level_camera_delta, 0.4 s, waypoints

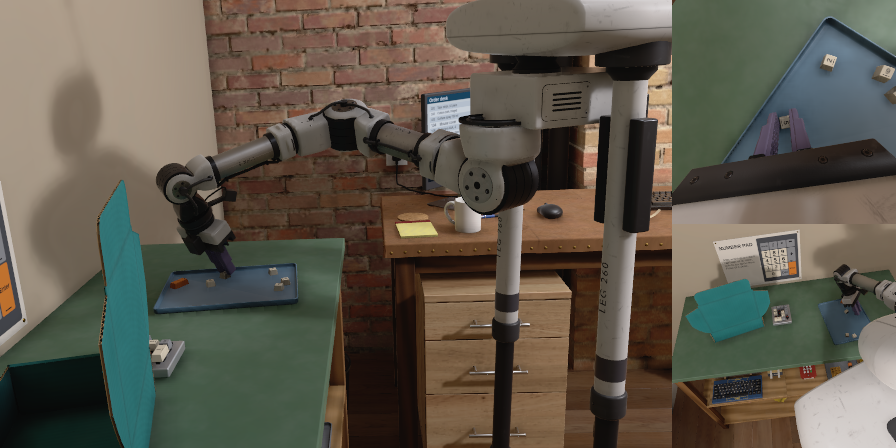R -255 448 1307, 27 89 36, 79 1 -61, 16. Base. Camera 475, -1 27 96, 100 5 0

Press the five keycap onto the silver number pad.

R500490499499499500484 B500500500
